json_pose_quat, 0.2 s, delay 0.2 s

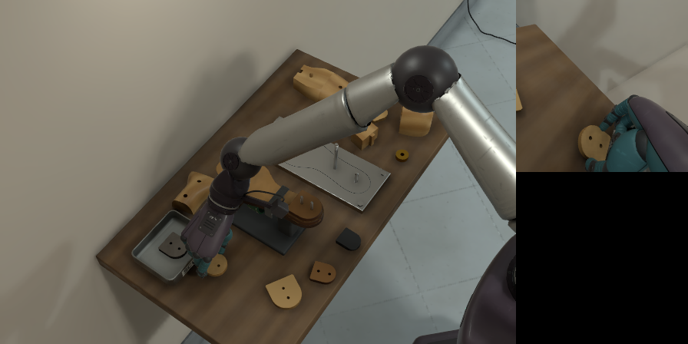R 602 247 28, 13 1 -99, -6 100 1, 27, tips 15 16 124, 15 73 125, 6 44 66, -10 40 59, -21 40 53. Camera 115 662 1158, 38 -45 -80, -81 -59 -5
{"arm": {"position": [0.602, 0.247, 0.028], "rotation": [0.064, -0.029, 0.998, 0.005], "gripper": 0.027, "thumb": [0.015, 0.016, 0.124], "index": [0.015, 0.073, 0.125], "middle": [0.006, 0.044, 0.066], "ring": [-0.010, 0.040, 0.059], "little": [-0.021, 0.040, 0.053]}}

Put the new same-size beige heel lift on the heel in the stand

{"arm": {"position": [0.564, 0.206, 0.115], "rotation": [0.063, -0.021, 0.998, 0.004], "gripper": 0.012, "thumb": [0.016, 0.027, 0.123], "index": [0.016, 0.062, 0.123], "middle": [0.006, 0.045, 0.063], "ring": [-0.010, 0.041, 0.057], "little": [-0.021, 0.041, 0.052]}}
